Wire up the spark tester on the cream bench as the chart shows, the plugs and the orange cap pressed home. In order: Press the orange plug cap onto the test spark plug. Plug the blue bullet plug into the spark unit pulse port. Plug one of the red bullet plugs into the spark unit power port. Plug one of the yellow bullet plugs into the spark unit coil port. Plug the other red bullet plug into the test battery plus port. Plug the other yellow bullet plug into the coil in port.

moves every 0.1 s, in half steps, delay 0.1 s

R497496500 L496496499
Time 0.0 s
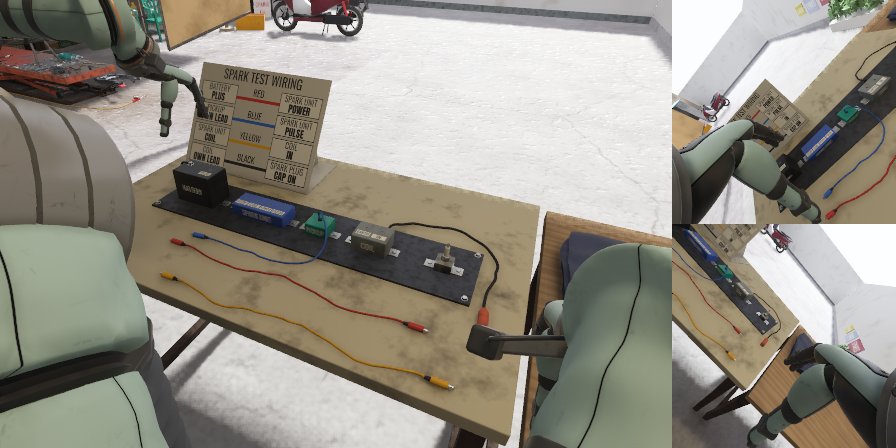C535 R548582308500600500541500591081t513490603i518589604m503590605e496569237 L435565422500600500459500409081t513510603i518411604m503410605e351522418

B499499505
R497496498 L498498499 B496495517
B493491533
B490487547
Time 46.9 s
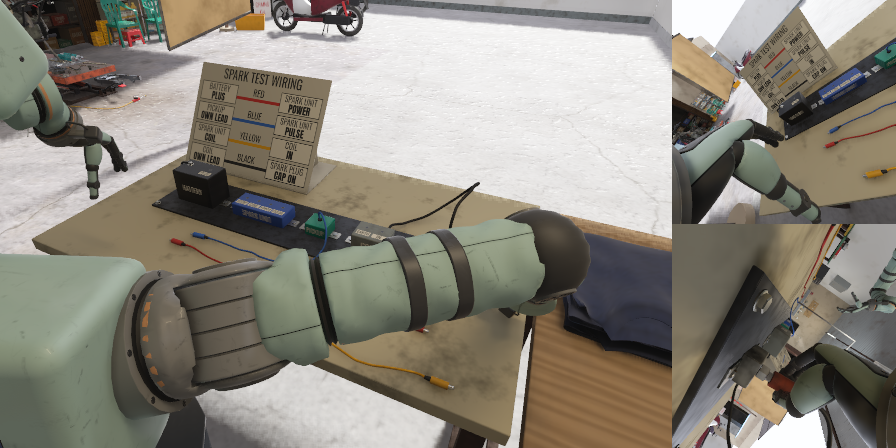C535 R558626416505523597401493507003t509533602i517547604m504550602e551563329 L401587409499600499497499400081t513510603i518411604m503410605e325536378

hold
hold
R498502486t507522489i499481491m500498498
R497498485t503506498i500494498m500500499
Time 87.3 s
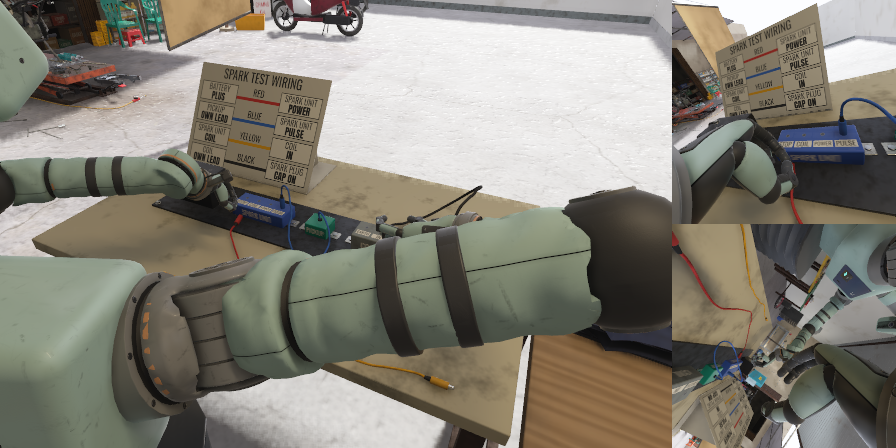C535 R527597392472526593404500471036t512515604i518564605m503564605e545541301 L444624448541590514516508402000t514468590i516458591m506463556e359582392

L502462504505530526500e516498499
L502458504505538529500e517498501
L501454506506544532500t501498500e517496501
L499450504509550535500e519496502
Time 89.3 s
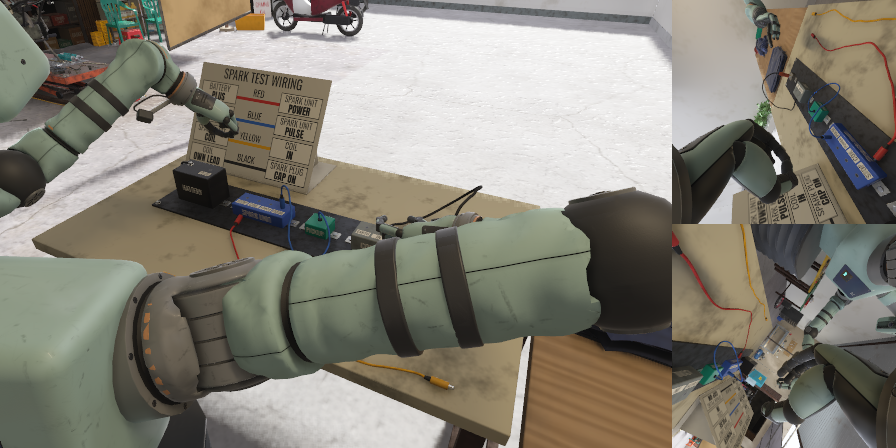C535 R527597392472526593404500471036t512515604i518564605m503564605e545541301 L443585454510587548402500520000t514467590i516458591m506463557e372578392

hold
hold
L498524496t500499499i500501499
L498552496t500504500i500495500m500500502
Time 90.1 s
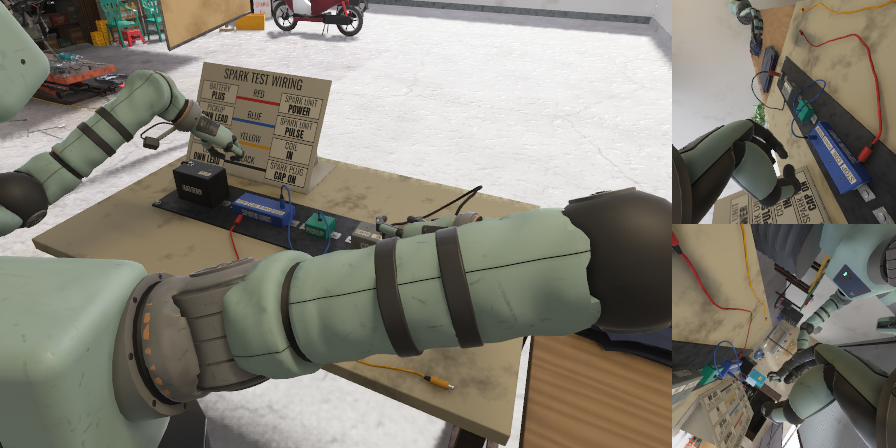C535 R527597392472526592404500471036t512515604i518564605m503564605e545541301 L443604454510587549402500520011t514477590i515444592m506463559e370592389

L498586496
L498578496
L497568498
L497556498
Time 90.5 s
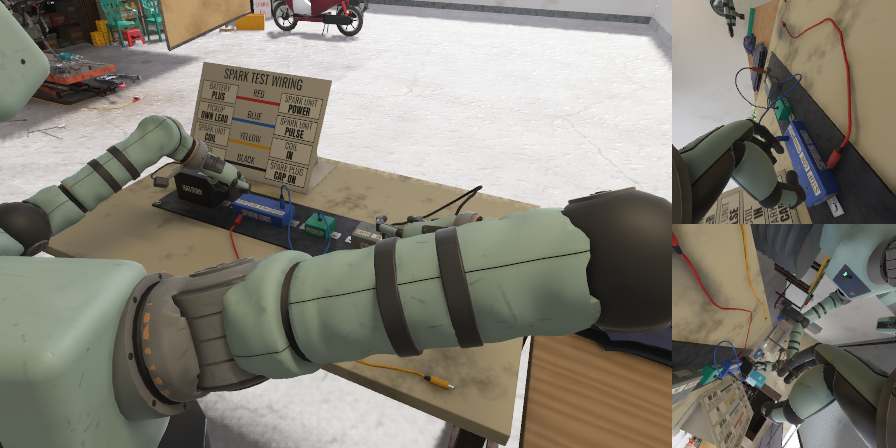C535 R527597392472526593404500471036t512515604i518564605m503564605e545541301 L443621454510586549402500520016t514481590i514440591m506463562e370600386

L498544496
L498532496
L497514498498498499500
hold
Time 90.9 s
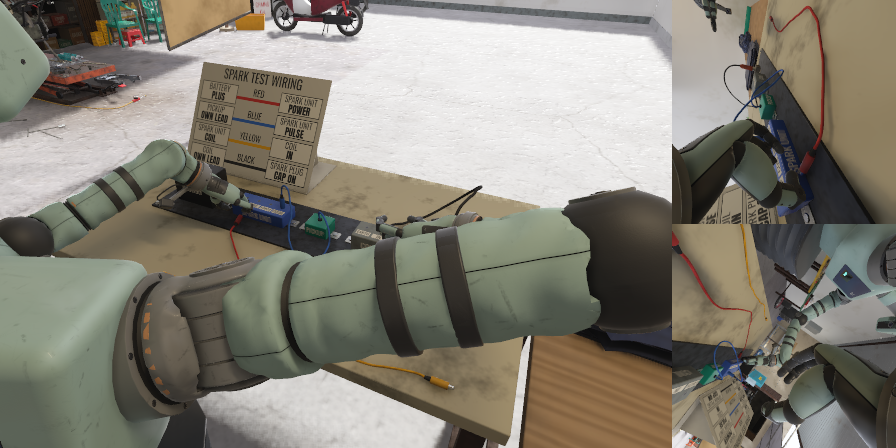C535 R527597392472526593404500471036t512515604i518564605m503564605e545541301 L443632454510586549402500520017t514481591i514440591m506463562e370604384

hold
L498516496
L498534496
L500530497
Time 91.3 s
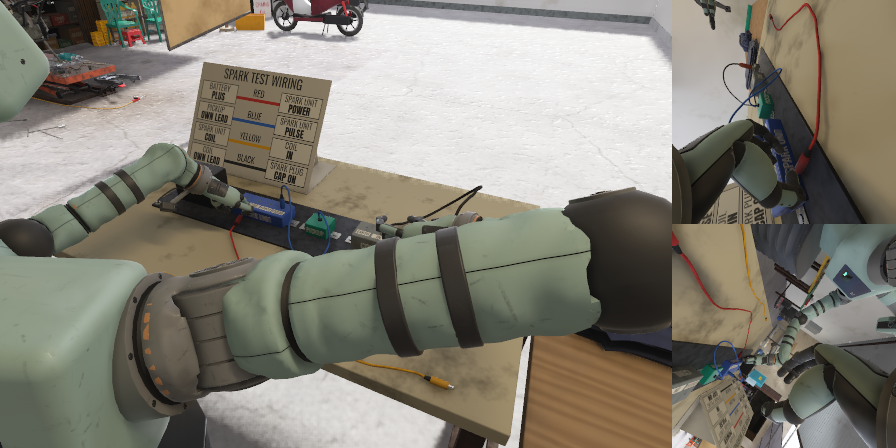C535 R527597392472526593404500471036t512515604i518564605m503564605e545541301 L443635454510587549402501520017t514481591i514440591m506463562e370605384

L498520496
L498510496
hold
hold
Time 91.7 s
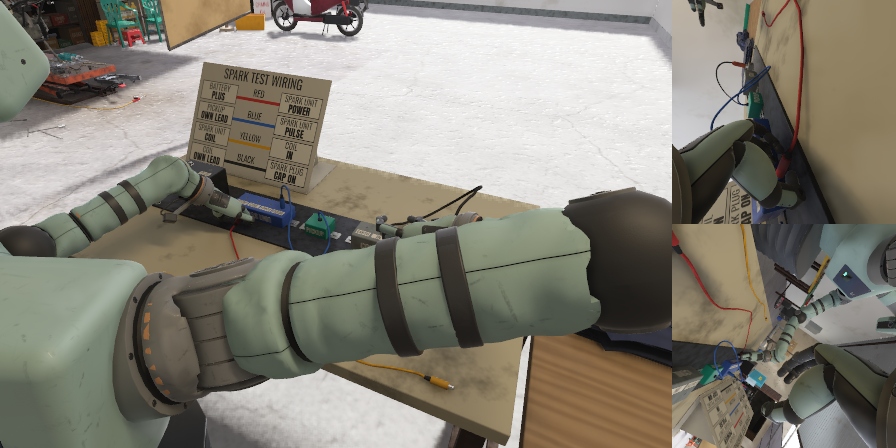C535 R527597392472526593404500471036t512515604i518564605m503564605e545541301 L443640454510587549402501520017t514481590i514440591m506463562e371607382

hold
Lt500497500i500502500
Lt501495500i501504500
hold
Li501504500
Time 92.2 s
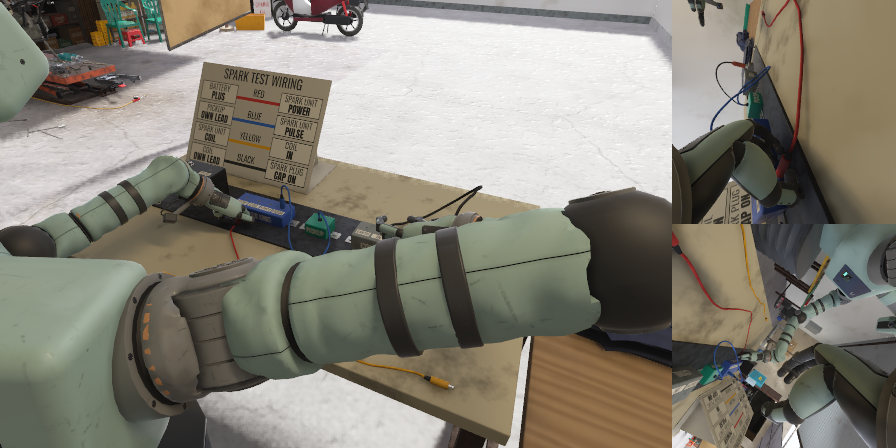C535 R527597392472526593404500471036t512515604i518564605m503564605e545541301 L443641454510587549402501520012t514477590i515443591m506463562e371607382

Li500504500
Li500504501
Lt500498501i500504501
Lt500497500i500504500
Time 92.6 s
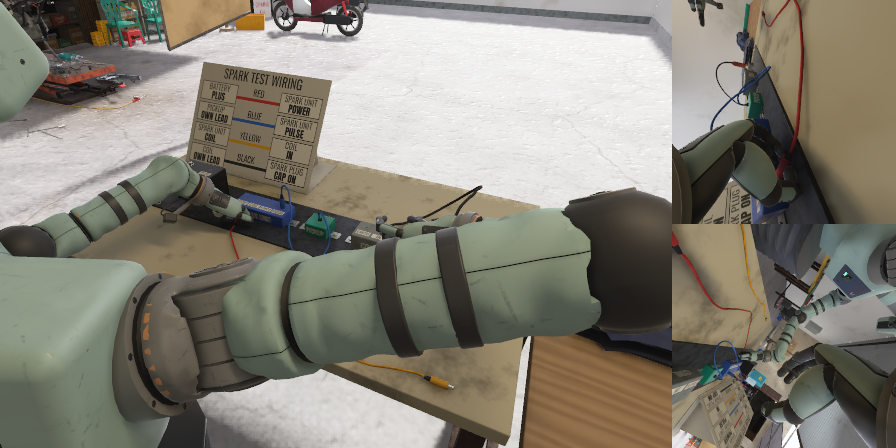C535 R527597392472526593404500471036t512515604i518564605m503564605e545541301 L443640454510587549402501520008t514476590i515447591m506463562e371607382

Lt500497500i500505500
Lt500497500i500505500
Lt500497500i500504500
Lt501498499i501503499
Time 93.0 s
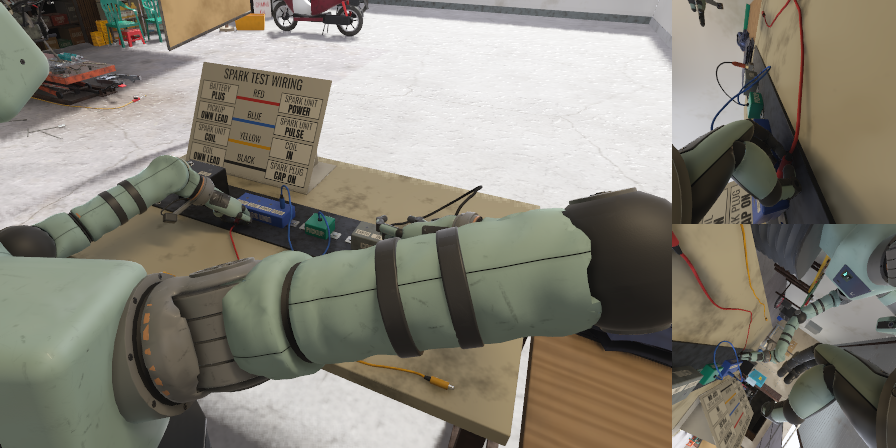C535 R527597392472526593404500471036t512515604i518564605m503564605e545541301 L443640454510587549402501520003t514473591i515451592m506463562e371607382

Lt501489494i502510494m500500498
Lt503482489i504517488m500500497
Lt503481487i504518486
Lt503479487i505520486m500500497
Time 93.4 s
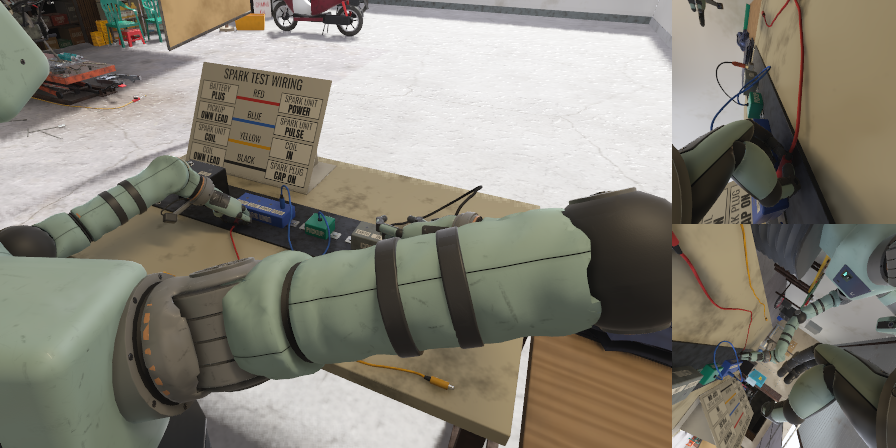C535 R527597392472526593404500471036t512515604i518564605m503564605e545541301 L443640454510587549402501520002t515472590i515452591m506463560e371607382

Lm500500497
Lt502482490i504518488
Lt502485492i504516490m500500497
Lt502483490i504518487
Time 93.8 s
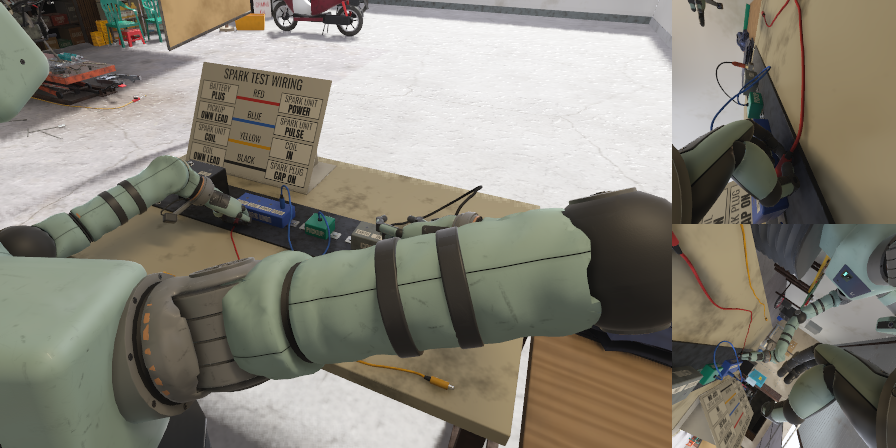C535 R527597392472526593404500471036t512515604i518564605m503564605e545541301 L443640454510587549402501520000t515471589i516453591m506463557e371607382

Lt503481488i505520485m500500498
L498494499m500500498
L498476499498498499500
L498454499496496495500t502482490i504518487m500499498
L498432499492492491500t501486493i503515490
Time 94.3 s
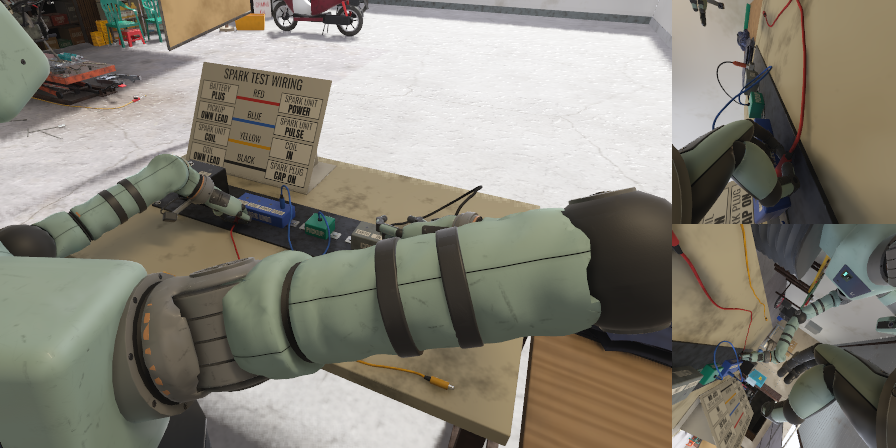C535 R527597392472526592404500471036t512515604i518564605m503564605e545541301 L443637454510587548402502518000t515471589i516453591m506463554e370606383

L498420499487488490500t501490495i502511493m500499498
L502432501483484487500t501492496i502510494
L505450504479480484500
L506466505479478481500m500500501
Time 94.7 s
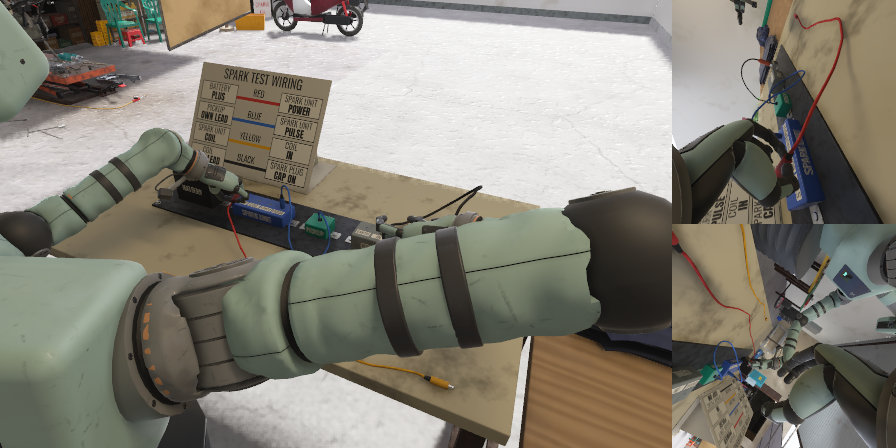C535 R527596392472526593404500471036t512515604i518564605m503564605e545541301 L443624454513590541401510509001t514471590i517453592m506462552e370601386

L508478506479478481500
L508484506479478481500
L506488505479478481500
L508490503478478483500
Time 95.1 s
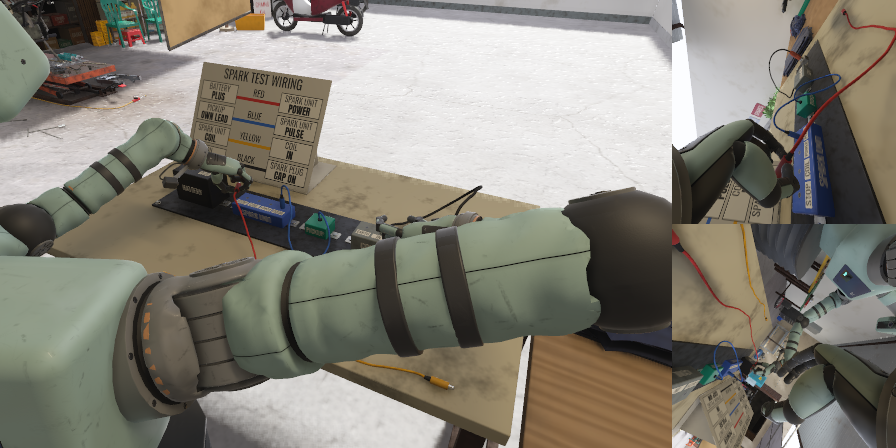C535 R527597392472526593404500471036t512515604i518564605m503564605e545541301 L446619455520594528403524490001t514472589i516453591m506462553e372599386

L508490503478478483500
L506492505479478481500
L506492505479478481500
L506490505481478483500
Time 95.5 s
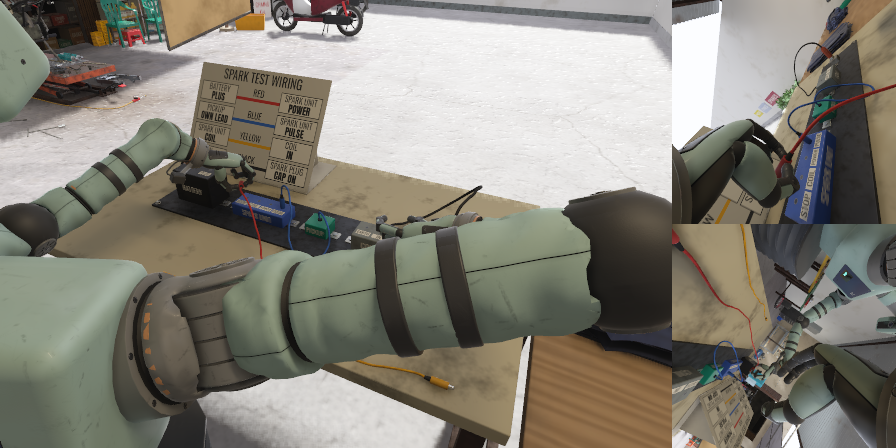C535 R527597392472526593404500471036t512515604i518564605m503564605e545541301 L448618457529594515411533468001t514472589i516453591m506462553e373599386

L506490505479478481500
L508492503479480481500
L508492503481480483500
L506492505479478481500
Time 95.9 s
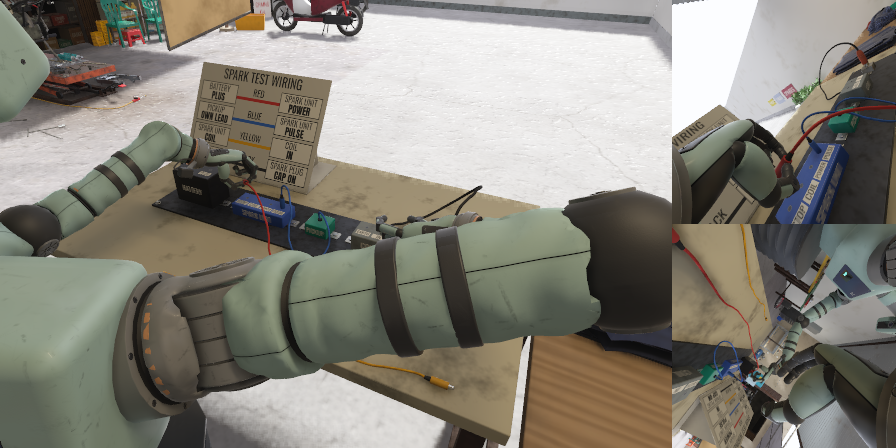C535 R527597392472526593404500471036t512515604i518564605m503564605e545541301 L451616458540591505423537449001t514472589i516453591m506462553e374599386

L508492503478478483500
L506492502478478483500
L506492502479478481500
L506494502479478481500
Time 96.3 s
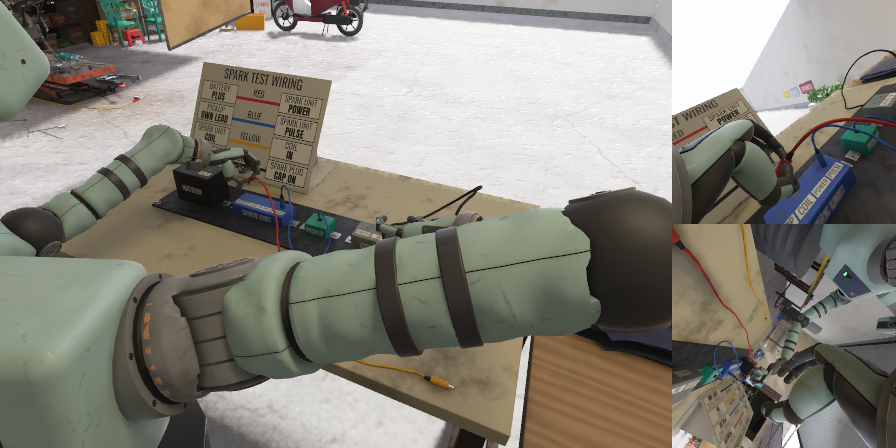C535 R527597392472526593404500471036t512515604i518564605m503564605e545541301 L453615459554584497440535428001t514472589i516453591m506462553e376601385

L508492503479478481500t503491497
L508490503479478481500
L508492503478478483500
L506492502478478483500
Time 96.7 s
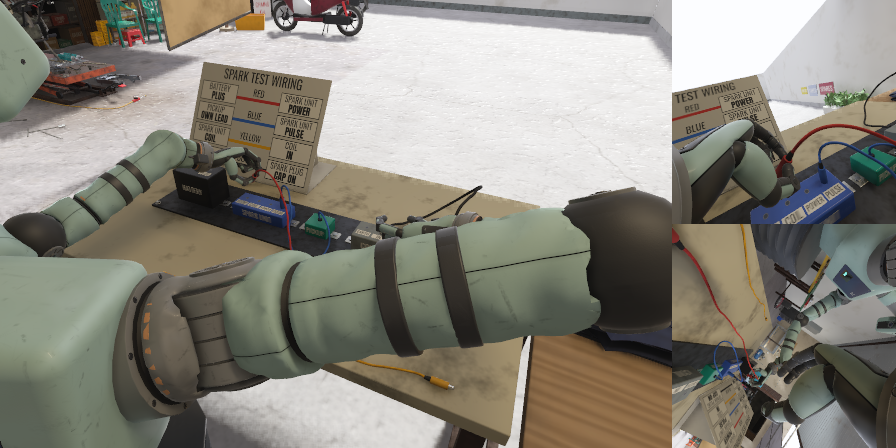C535 R527597392472526593404500471036t512515604i518564605m503564605e545541301 L456614460564576493456530415002t515472590i516453591m506462553e376602384

L506494502481478483500
L508496503481478483500
L509498502479478481500
L510502500479478481500
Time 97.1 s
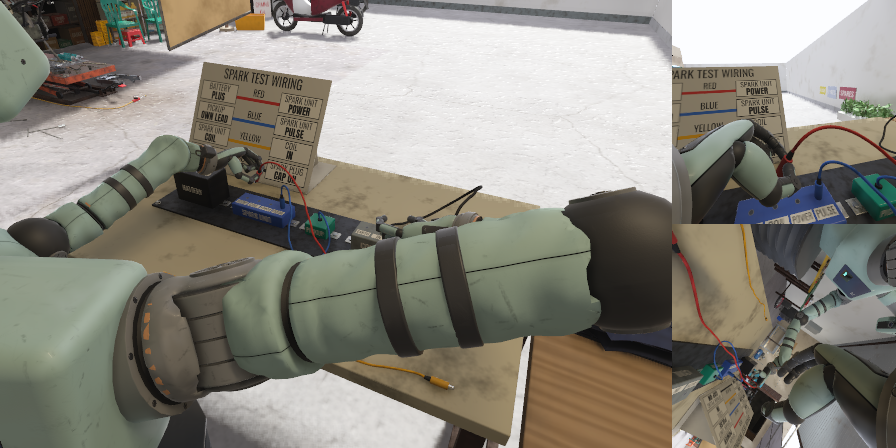C535 R527597392472526593404500471036t512515604i518564605m503564605e545541301 L458613462575566493475519405002t515472590i516453591m506462553e378604383

L510510500478480483500
L511526499481482485500e513504493
L512538497487484487500e506504495
L510536497490488490500e504500498
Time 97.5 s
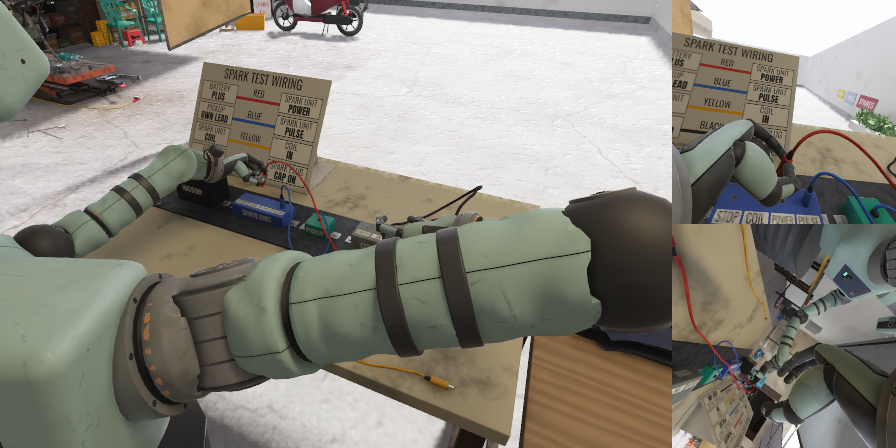C535 R527597392472526593404500471036t512515604i518564605m503564605e545541301 L461616462584555496491505400002t515472590i516453591m506462553e381606381

L505526496492492494500e503496502
L502512497e502494504
hold
hold
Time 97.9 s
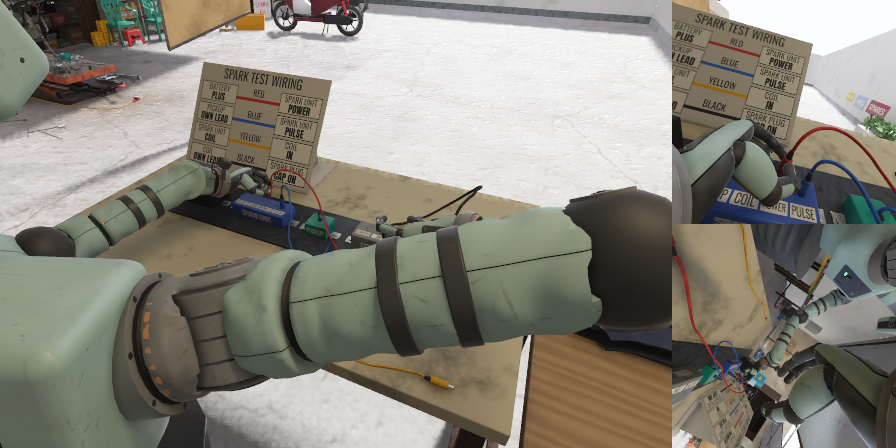C535 R527597392472526593404500471036t512515604i518564605m503564605e545541301 L463623462587550498498499400002t515472590i516453591m506462553e381606380

hold
hold
L500500497500500497500
L504506498501500496500
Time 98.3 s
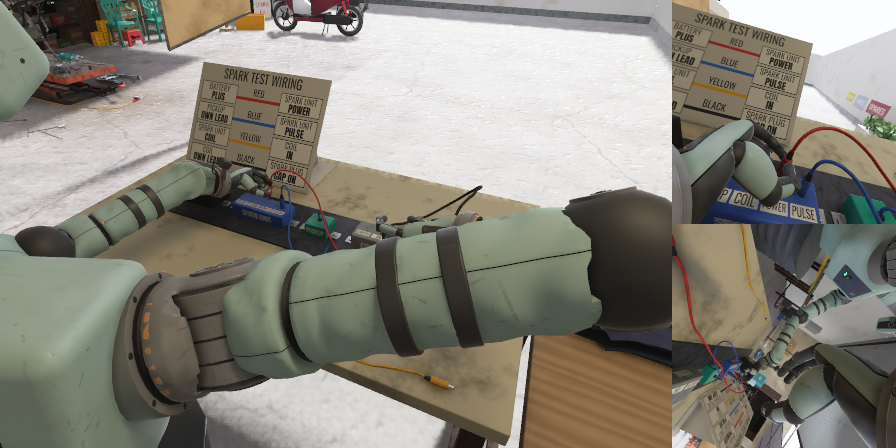C535 R527597392472526593404500471036t512515604i518564605m503564605e545541301 L463623463586550498498500400002t515472590i516453591m506462553e381606380

L504506498501500496500
L501504496
L498504496e498494503
L496506495e496492505
